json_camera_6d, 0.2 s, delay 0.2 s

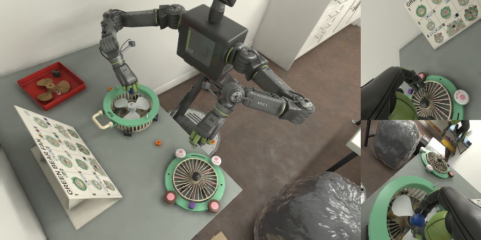R -233 -143 1115, -11 58 81, 70 62 -35, 19, tips 15 30 124, 23 64 125, 6 65 125, -10 43 56, -22 42 51. L 76 72 923, -12 60 79, 68 -53 51, 57, tips 15 -11 124, 24 -82 125, 6 -83 125, -10 -40 66, -21 -40 59. Base. Camera 962, 12 -60 -79
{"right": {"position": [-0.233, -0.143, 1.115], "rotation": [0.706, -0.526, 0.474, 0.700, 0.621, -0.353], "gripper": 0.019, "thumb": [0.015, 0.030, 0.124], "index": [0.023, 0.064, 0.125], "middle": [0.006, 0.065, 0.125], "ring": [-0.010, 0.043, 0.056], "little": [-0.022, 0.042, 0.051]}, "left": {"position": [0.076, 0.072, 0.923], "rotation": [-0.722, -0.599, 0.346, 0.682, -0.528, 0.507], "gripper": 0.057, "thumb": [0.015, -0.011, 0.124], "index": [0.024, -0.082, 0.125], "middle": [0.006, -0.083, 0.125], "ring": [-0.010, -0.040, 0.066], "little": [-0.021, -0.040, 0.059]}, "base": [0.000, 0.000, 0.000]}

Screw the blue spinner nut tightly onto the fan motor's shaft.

{"right": {"position": [-0.224, -0.100, 1.097], "rotation": [0.527, -0.645, 0.553, 0.842, 0.485, -0.237], "gripper": 0.005, "thumb": [0.016, 0.046, 0.119], "index": [0.022, 0.057, 0.123], "middle": [0.006, 0.056, 0.121], "ring": [-0.010, 0.043, 0.056], "little": [-0.021, 0.041, 0.052]}, "left": {"position": [0.077, 0.072, 0.923], "rotation": [-0.722, -0.600, 0.346, 0.681, -0.527, 0.508], "gripper": 0.057, "thumb": [0.015, -0.010, 0.124], "index": [0.024, -0.083, 0.125], "middle": [0.006, -0.083, 0.125], "ring": [-0.010, -0.040, 0.066], "little": [-0.021, -0.040, 0.059]}, "base": [0.000, 0.000, 0.000]}
